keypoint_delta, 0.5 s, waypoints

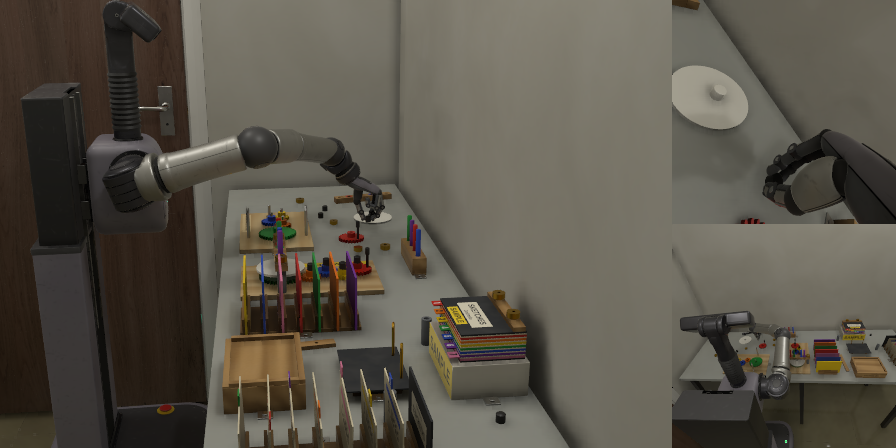R 74 607 1980, 0 100 -1, 98 0 21, 7, tips 12 29 104, 20 46 106, 5 50 105, -8 34 50. Base. Camera 655, 0 30 95, 100 1 0

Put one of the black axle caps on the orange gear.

R364475508510500498493500505t501509497i498495498m500496498r500501498 B500500500
